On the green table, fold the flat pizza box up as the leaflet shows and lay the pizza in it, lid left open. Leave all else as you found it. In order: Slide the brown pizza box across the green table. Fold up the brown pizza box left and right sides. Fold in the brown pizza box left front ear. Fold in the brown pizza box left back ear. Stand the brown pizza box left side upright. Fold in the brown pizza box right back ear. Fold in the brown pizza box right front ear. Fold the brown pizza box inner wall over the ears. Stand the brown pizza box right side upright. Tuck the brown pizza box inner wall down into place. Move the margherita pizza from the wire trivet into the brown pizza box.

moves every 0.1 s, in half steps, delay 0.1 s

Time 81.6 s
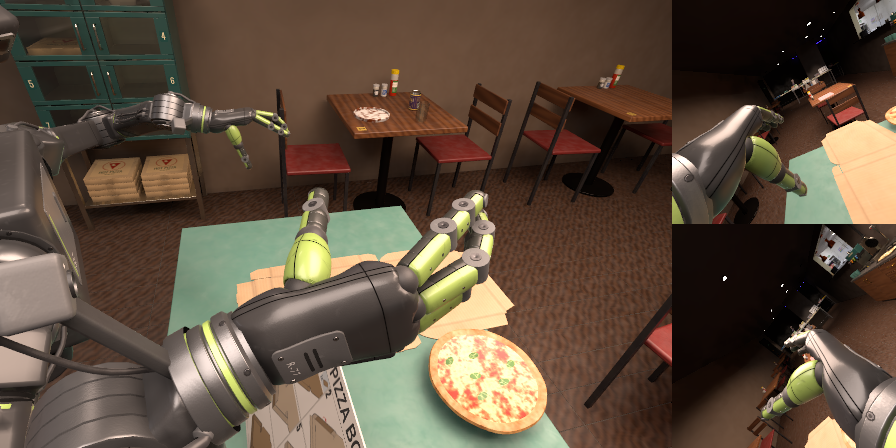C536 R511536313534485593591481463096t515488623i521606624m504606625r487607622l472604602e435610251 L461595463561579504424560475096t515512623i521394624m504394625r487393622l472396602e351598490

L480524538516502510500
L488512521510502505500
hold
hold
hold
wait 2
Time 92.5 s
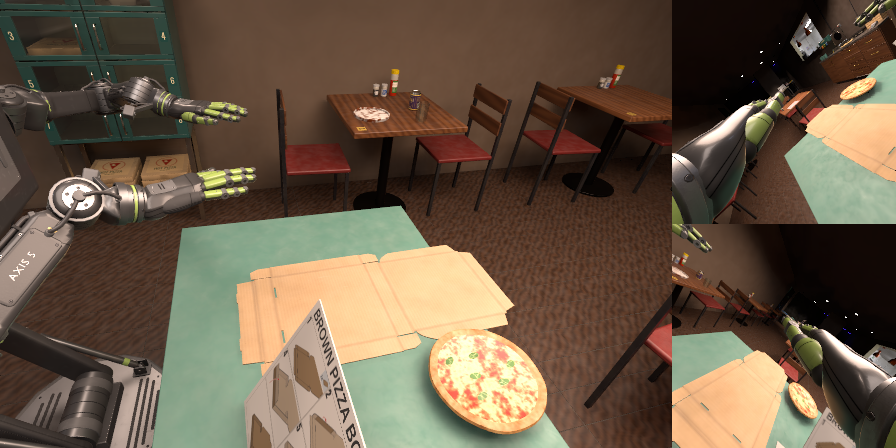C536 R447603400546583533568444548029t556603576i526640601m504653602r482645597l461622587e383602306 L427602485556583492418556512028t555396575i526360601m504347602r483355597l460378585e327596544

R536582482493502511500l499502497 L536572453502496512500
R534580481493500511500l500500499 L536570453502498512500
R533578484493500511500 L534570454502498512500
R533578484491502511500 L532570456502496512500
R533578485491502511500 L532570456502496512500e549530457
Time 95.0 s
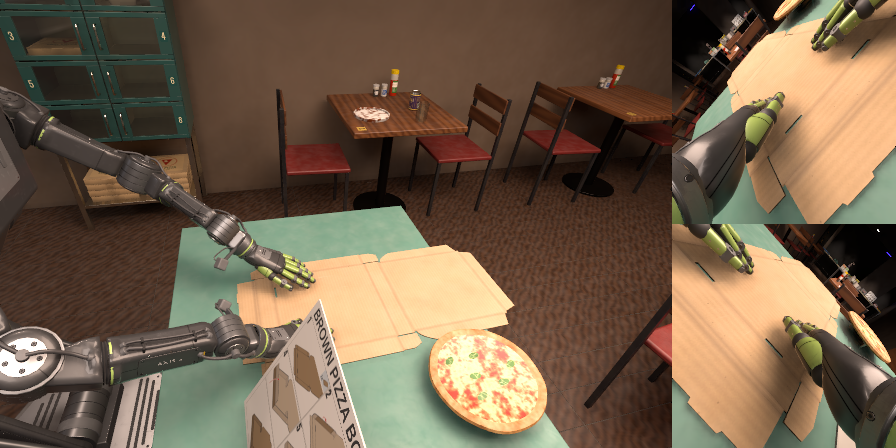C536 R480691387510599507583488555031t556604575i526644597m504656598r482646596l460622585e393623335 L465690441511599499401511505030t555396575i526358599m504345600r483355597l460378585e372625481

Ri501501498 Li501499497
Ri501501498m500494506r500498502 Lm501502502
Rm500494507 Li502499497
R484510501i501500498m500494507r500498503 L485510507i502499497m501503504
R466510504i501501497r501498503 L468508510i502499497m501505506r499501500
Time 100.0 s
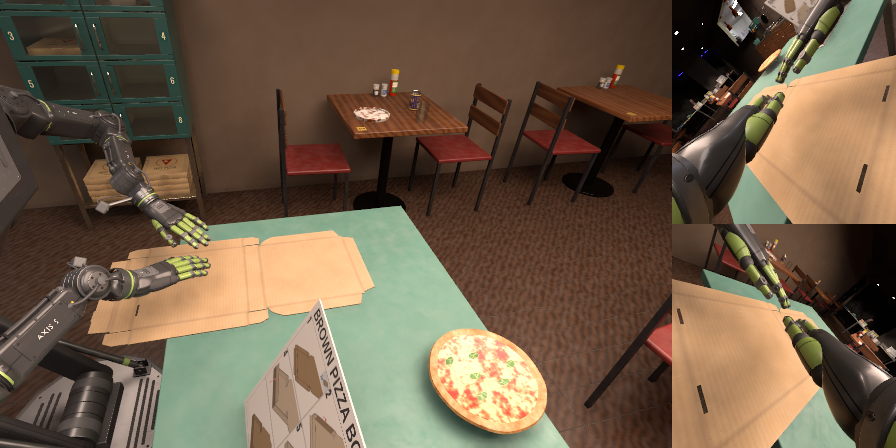C536 R408669413515597521556474578029t556604575i527643597m504653602r482645598l460622585e369626310 L396669458523597489413525542030t555396575i526357597m504346602r483358602l460378585e323617538

hold
hold
hold
hold
R498500501 L499500498
hold
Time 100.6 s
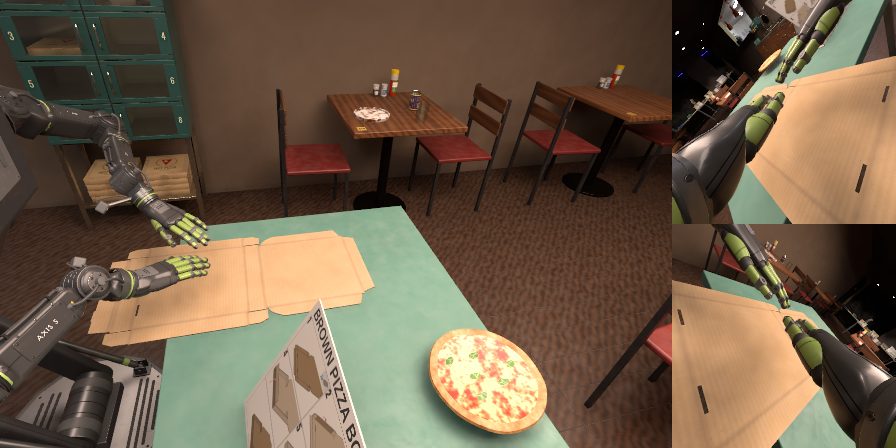C536 R408669413515597521556474578030t556604575i527643597m504653602r482645598l460622585e369626310 L396669458523597489413526542030t555396575i526357597m504347601r483358602l460378585e323617538

hold
Lr500496495
Lt505502501i500502502m500501501
Lt520521513i498510511m500508508r500497497
Lt520550532i497519518m500517515r501509508l502502503
Lt495577544i496527521m500534520r503524517l506510511
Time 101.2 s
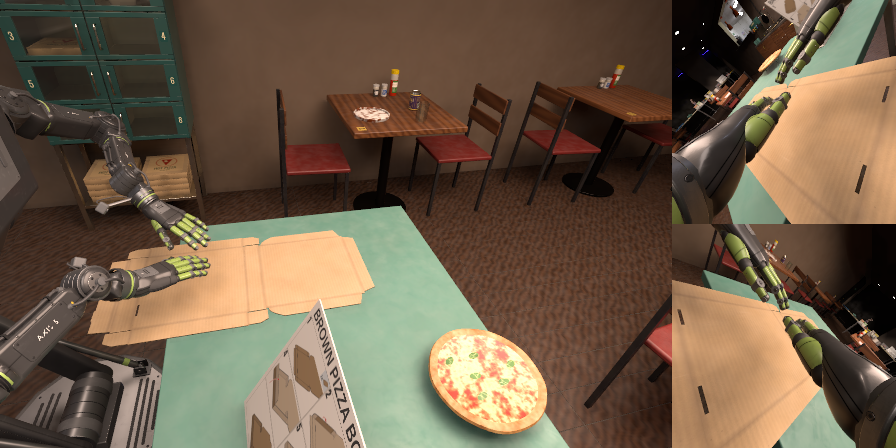C536 R407669414515597521556474578030t556604575i527643597m504653602r482645598l460622585e369626310 L396669458523597489413526542035t569408582i525363604m504352607r483357600l460378585e323618537

Lt452589537i496526516m500536515r504525517l509515515
Lt443567518m500526508r503523512l510517514
Lt463535503i499509504m500513502r502514506l506509507
Lt487516497r501509503
Lt492506498
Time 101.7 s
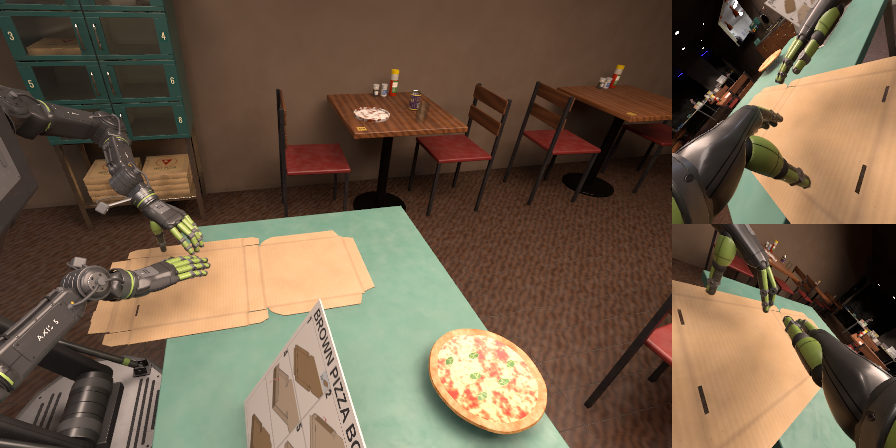C536 R407669414515597521556474578030t556604575i527643597m504653602r482645598l460622585e369626310 L396669458523597489413526542096t522507625i521393624m504393625r487390621l471396602e323618537

hold
Rt504498501i499498503
Rt520479513i498491511m500492507r500498503
Rt520450531i496476521m500480516r502489511l502498503
Rt495423544i495468522m500466519r503482515l506490511
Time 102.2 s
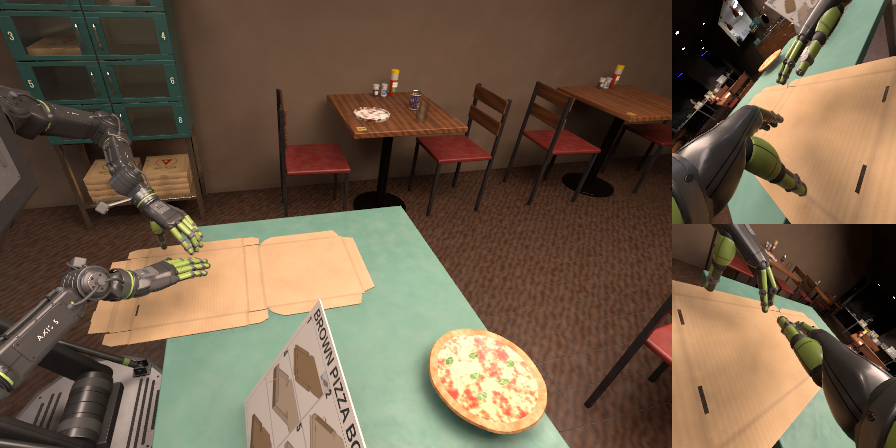C536 R407669414515597521556474578035t569592582i526637604m504648607r483644600l460622585e369626310 L396669458523597489413526542096t515512623i521394624m504394625r488393622l472395602e323618537

Rt451411536i496477514m499468514r504473516l509485515
Rt443432517i498485507m499478507r503479511l510483514
Rt459464503m500487503r502484507l506491507
Rt481485497r501490504
Rt494494498
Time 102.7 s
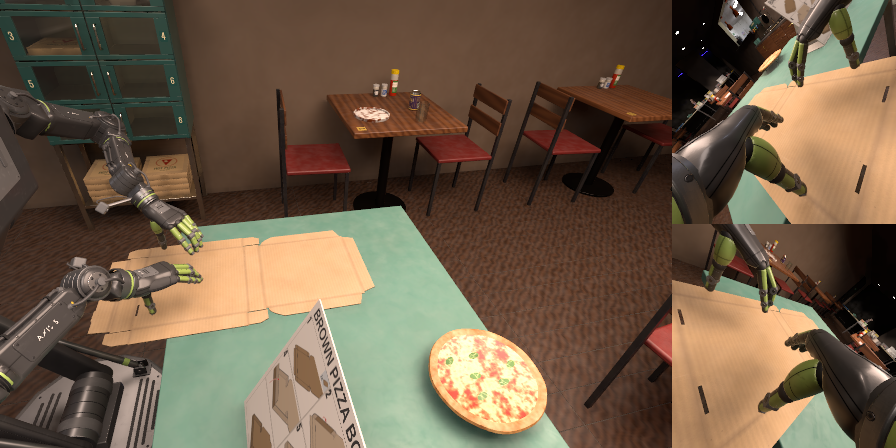C536 R407669414515597521556474578096t519492624i521606624m504609625r487611620l471604602e369626310 L396669458523597489413526542096t515512623i521394624m504394625r488393622l472395602e323618537

Rm500499500
hold
hold
Rt499500500
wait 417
R494498481505488494500t500516502i500485502m500489500r500489500l500492504 L486498515498510492500t500490501i500510501m500511500r500511500l500508504
R488498462509478489500t500517502i500484502m500488500r500488500l500491505 L472500530498522486500t500489501i500512501m500512500r500513500l500509505
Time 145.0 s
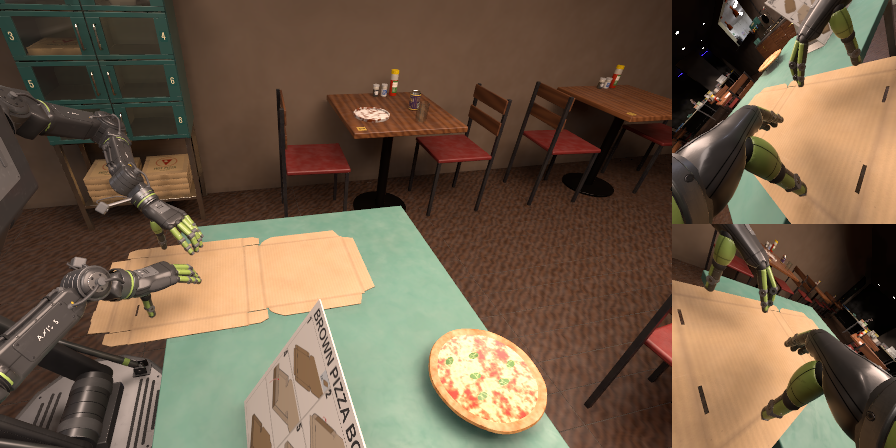C536 R407669413515596522556473579096t515488623i521605624m504606626r488606622l472604602e369626310 L396669458524596488413526543096t515511623i521395624m504394625r488393622l472396602e323618537

R485500452510474486500t500515501i500487501m500489500r500489500 L464500539497526482500t500487500i500513500m500512500r500511500
R483500453510474486500t500510500i500491500m500489500r500488500l500493503 L465498536497526482500t500488500i500512500m500512500r500511500l500507503
R487500452510474486500t500509500i500491500m500488500r500488500l500491503 L468500537497526484500t500487500i500513500m500512500r500511500l500510503
R488500454511474488500t500505500i500492500m500489500r500489500l500490502 L468502537497526484500t500494500i500506500m500510500r500511500l500510502
R490500455511474488500t500503500i500498500m500495500r500495500 L468502537495526485500t500495500i500504500m500505500r500505500l500507501
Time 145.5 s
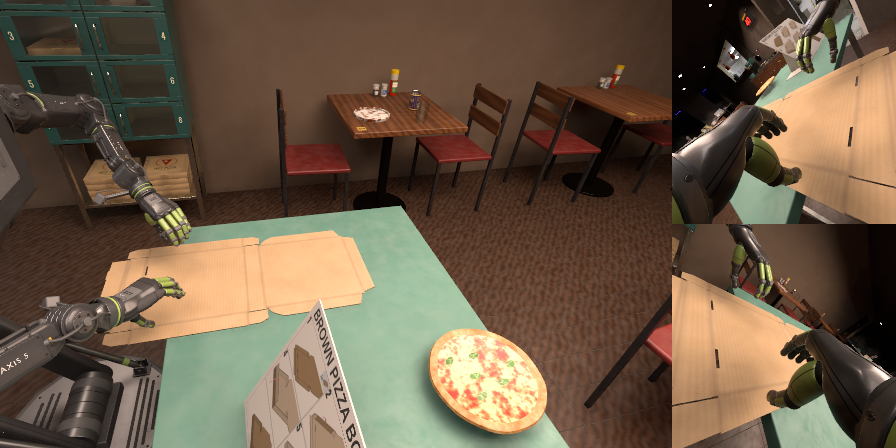C536 R404669401520591535531460586058t515511625i521583626m504585626r488585622l472589609e365612297 L388669468535592479431540560059t515490624i521417625m504416625r488414622l472411609e309607544

R490502455511476488500t500502499i500500499r500498500l500496500 L469502535495526485500t500496500i500502500m500501500r500503500l500504500
R491510457515478489500t500501500i500499500m500498500r500499500e507456489 L471510534493524483500t500498500m500501500
R486520462520480490500t500505499i500495499m500497499e499488496 L472520530490522482500t500494500i500504500m500503500
R485534471522484491500t500501500i500499500m500499500e499516504 L477532522486516481500t500501500i500501500m499500500
R492542482525490492500 L485542513479510481500t500501500i500499500m499500500e479554479
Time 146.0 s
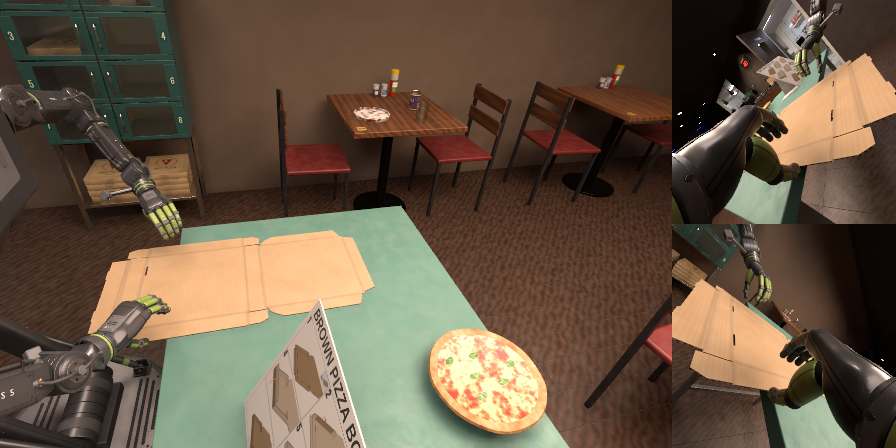C536 R402672391521583552509445583049t515515624i521579625m504580625r488581622l472583609e366598293 L381672476543583465453553570049t515485624i521421625m504420625r488419622l472417609e299603545

R495550489528492495500t500498500 L492548507477506480500t500502500m500499500
R494548495528494495500 L495550504478504482500i500499500
R495538510522498495500t500499500 L499538490483502486500
R493524523512500498500 L503526476489502493500
R489510533 L506510467
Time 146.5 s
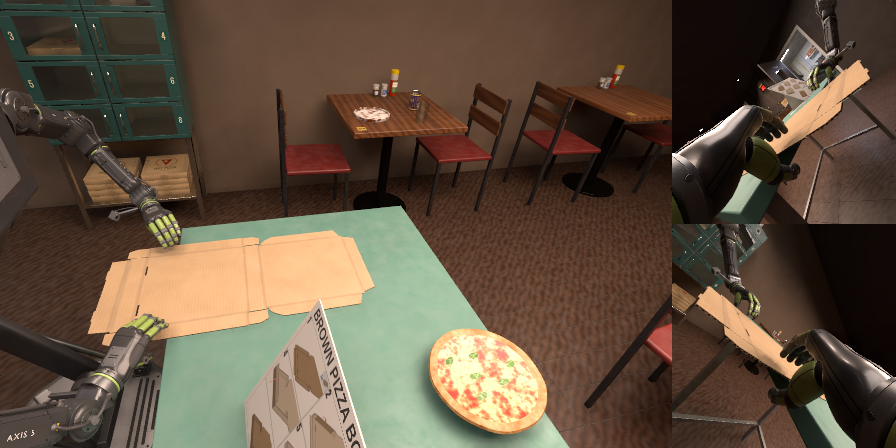C536 R400683391522568570502428569052t515513624i521580625m504581626r488581622l472583609e368610298 L379683475552568449466572561052t515487624i521420625m504419625r488419622l472417609e296619538

R489502537498500501500 L510502463503500501500
R489498537496500499500 L509498462
R492496534496500499500 L508496464503500503500
R495496523 L505496475
R497498509
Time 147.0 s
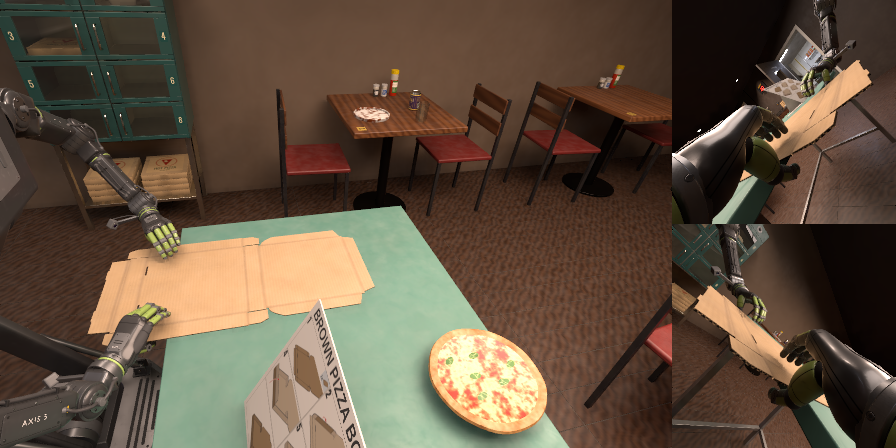C536 R398684400522569569502429570052t515513624i521580625m504581626r488581622l472583609e370615301 L382684466551569449465571561052t515487624i521420625m504419625r488419622l472417609e298624535

hold
hold
R500496506486502502500 L503496495511498509500
R501494510472504505500 L505494490522496516500
R504492511468506506500 L507492487527494519500
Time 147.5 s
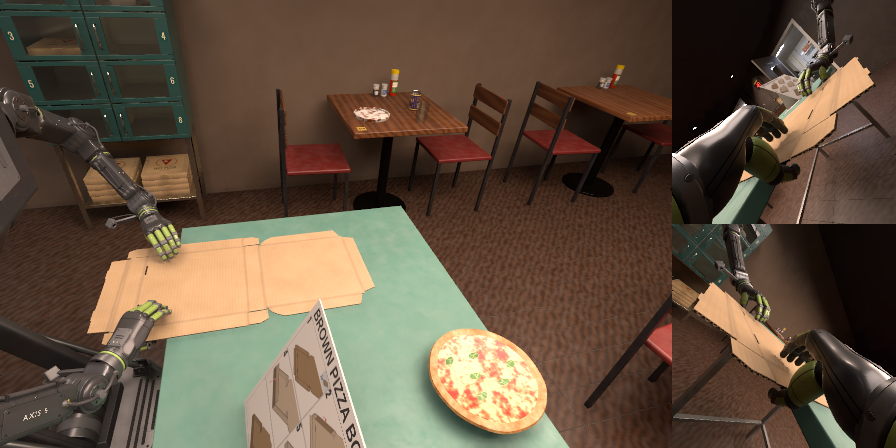C536 R398684401521574564503434575052t515513624i521580625m504581626r488581622l472583609e370615301 L383684465549574454461566565053t515487624i521420625m504419625r488419622l472417609e299623536

R502492512468506506500 L505494488527494521500
R500490515468504506500t501503501 L507494487527496521500
R500490519466504506500t502504501m500499500r500496500l500496500 L508494485527494519500t501494500i500502500m500501500r500506500l500505500
R498490520466506504500t502511500i500496500m500498499r500494500l500494500 L507492483527492519500t502488500i500505500m500502500
R498490520465506503500t503520499i500492499m500496499 L505492482529492520500t503486500i500506500m500502500
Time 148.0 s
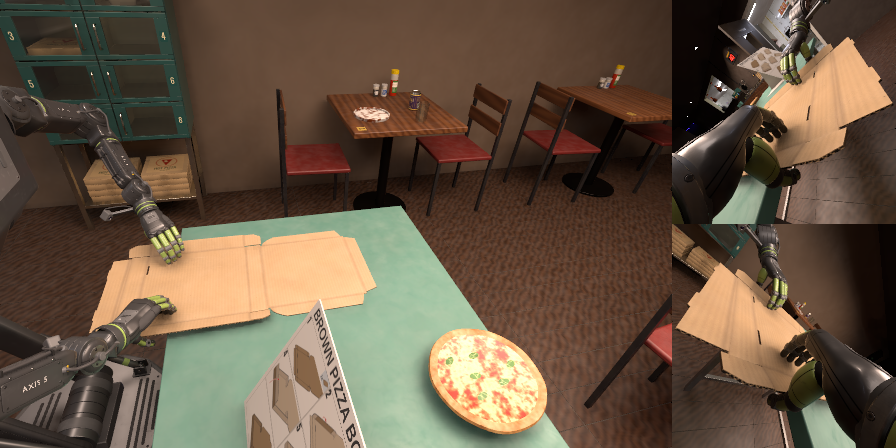C536 R399683402520590538509460591060t513505624i521581625m504580626r488579622l472581609e372610300 L384683464537590476449541575059t513493624i521418625m504420625r488422622l472420609e309613542

R497490518466508500500t504529497i500488499m500494499 L503492484533494517500t503485500m500502500
R497490516466508498500t504526497e503536522 L502494487533492517500t503487500i500504500
R498494513465510496500t502513499i501494500m500499500e509538529 L503496489534490516500t502489499
R499496511465510494500t501501500i501498500m500502500e517534534 L504498492536490514500t501495500i501501501
R501496510464512492500t501499500i501500500m500503500e521536540 L503500495535490512500t501499501i501499501m500499500
